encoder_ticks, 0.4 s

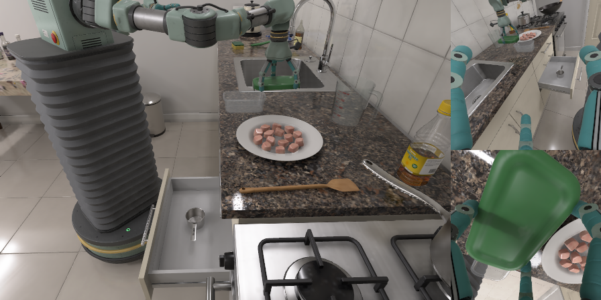R joints 73 75 -65 65 -137 114 -94, 441 -658 1020, 4 -5 -100, -70 -71 1, 124, tips 0 -72 147, 60 34 147, -59 34 147. L joints 50 26 -28 90 -90 98 -161, 479 32 1152, -26 -95 -16, -95 21 24, 142, tips 0 82 147, 71 -41 147, -71 -41 147. Torso joints 432. Camera -366 -1159 1377, 59 56 -58, 69 -73 0
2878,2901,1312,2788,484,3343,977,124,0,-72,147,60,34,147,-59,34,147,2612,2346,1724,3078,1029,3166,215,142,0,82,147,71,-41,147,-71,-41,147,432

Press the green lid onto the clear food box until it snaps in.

2759,3088,1325,3061,627,3211,1149,109,0,-60,149,47,24,149,-46,25,149,2614,2346,1723,3073,1030,3168,212,142,0,82,147,71,-41,147,-71,-41,147,432
